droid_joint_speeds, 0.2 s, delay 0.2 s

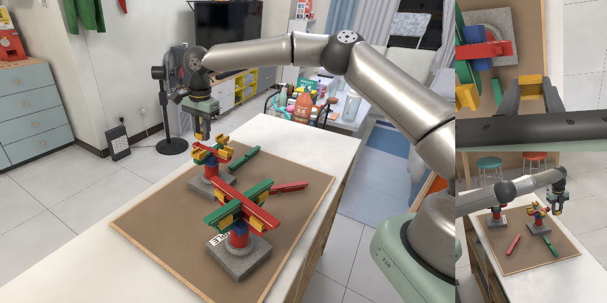R joints -101 -66 -111 69 -60 81 -60, 472 -477 907, -1 0 -100, 69 -73 0, 29. Torso joints 477. Camera 524 233 1283, -16 -83 -53, -98 18 1

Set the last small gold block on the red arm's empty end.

[-0.03, 0.14, 0.08, 0.19, 0.08, 0.02, 0.22, 1.00, 0.000]
